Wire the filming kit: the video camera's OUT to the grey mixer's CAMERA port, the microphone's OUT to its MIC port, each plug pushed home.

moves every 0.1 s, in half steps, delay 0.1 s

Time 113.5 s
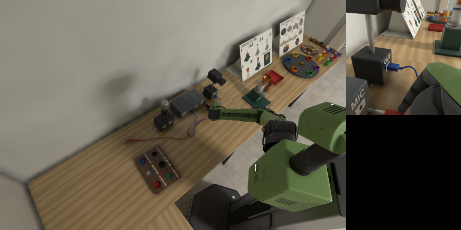C555 R580768458472586542580497559002t515535624i516559626m507545564r489542557e646721411

R495500506500500500500
hold
R500498500
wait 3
R497498501498502499500
R495498502499504497500
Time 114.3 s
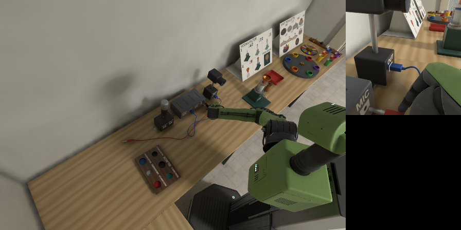C555 R579768459472586542580497559002t515535624i516559626m507545564r489542557e644721411

R494498504
R493500506
R495500506500500500500
R495500506
hold
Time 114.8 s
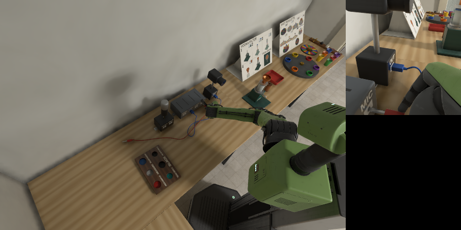C555 R578768460473587542581497558002t515535624i516559626m507545564r489542557e642722411

hold
hold
R497500503
R495500506500500500500
R494500508
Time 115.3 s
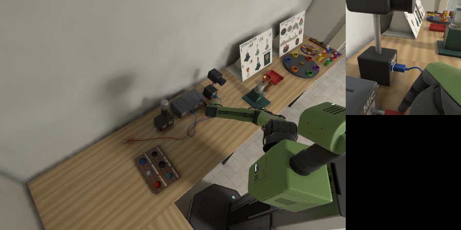C555 R577768461473587541581498558002t515535624i516559626m507545564r489542557e641722411

R495500506
hold
R497500501
Rt502507498i501492497
R497500501500500500500i501492498
Rt502505499i501494499
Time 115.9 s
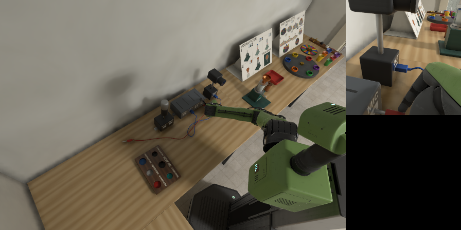C555 R577768462473587541581498558001t514535624i516559625m507545564r489542557e640723411

R500500500t500502500i500498500
Rt500499500i500501500
Rt500498500i500502500
R500502500t500497499i500503499
Rt500496500i499504500
